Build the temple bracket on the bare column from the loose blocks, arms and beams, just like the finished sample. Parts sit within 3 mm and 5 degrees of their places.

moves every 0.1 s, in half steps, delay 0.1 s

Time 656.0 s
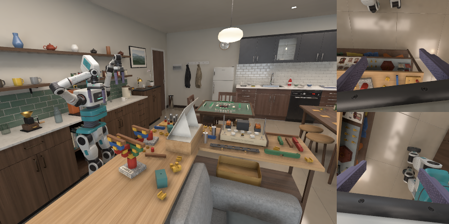C516 R344578610500600500403500524128e289536566 L377544688498600501524500597128e340504746

R546570489 L542590514505500514500e569536524
R539562490 L543598515505500517500e562538509
R529546493 L543600515503500519500e558540502
R520528496 L543600515504500520500e560546495
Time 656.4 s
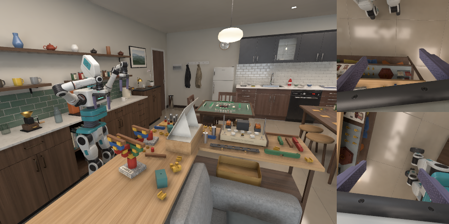C516 R353591608499600500403499524128e293539565 L385562691487599503524500597128e351510749

R511514498 L544600517506500519500e568558496
L546600516505500517500e568568496
L543598515505500517500e559566488
L542592514503500516500e553570485
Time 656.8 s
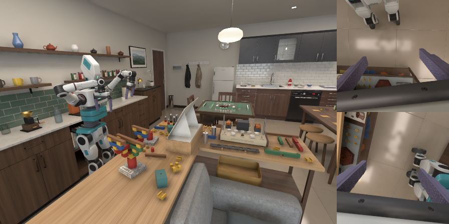C516 R355596607500600500403500524128e294540565 L396587695470595507524500597128e369526747

L538580512502500511500e546568489
L531566510502500509500
L521546508502500506500
L512532505
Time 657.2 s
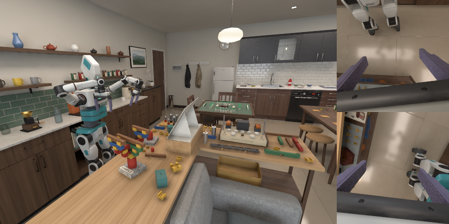C516 R355595607500600500403500524128e294540565 L403604697461592509524500597128e377539744

L507516502500500500500
hold
hold
hold
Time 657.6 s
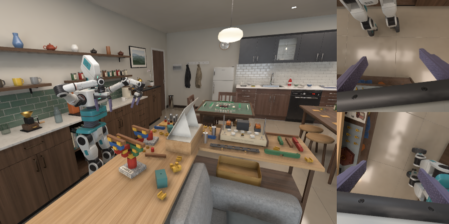C516 R355595607500600500403500524128e294540565 L405607698460591510524500597128e377541743

hold
B500500499
B498500491
B496500476
R496500498 L497498497 B493500459
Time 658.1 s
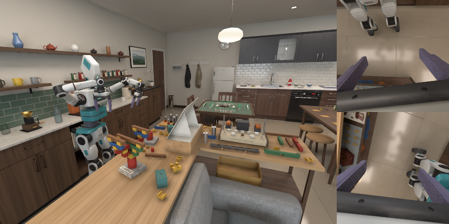C516 R353595606500600500403500526128e292540565 L405607696461591510526500597128e378540742

B491500446
R497500497 L499500496 B490501438
B489501435
B489501438
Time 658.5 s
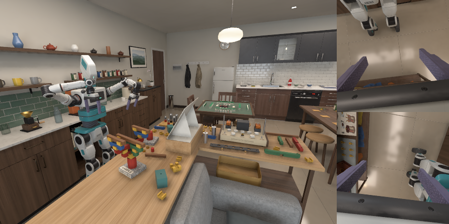C516 R329595595500600500411500545128e260540567 L398607672463591518544500590128e381541723

B491500445
B493500457
B496500472
L503500503 B499500488
